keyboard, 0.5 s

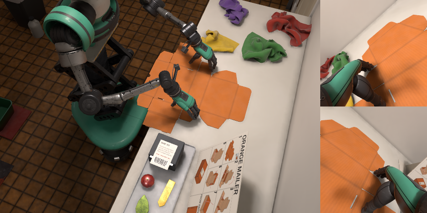R 117 1247 779, -5 100 2, 93 6 -36, 96, tips 15 -12 123, 21 105 124, 4 104 126, -13 107 122, -28 104 102. L 213 1242 1034, -6 100 2, -93 -7 35, 96, tips 15 12 123, 21 -104 125, 5 -101 126, -13 -107 122, -28 -104 102. Base. Camera 2073, 0 84 54, 100 0 0

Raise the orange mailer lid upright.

R> d1 r24 s2 middle 0 3 -1 L> d2 r19 w1 index 0 -1 0 middle -1 -5 -2
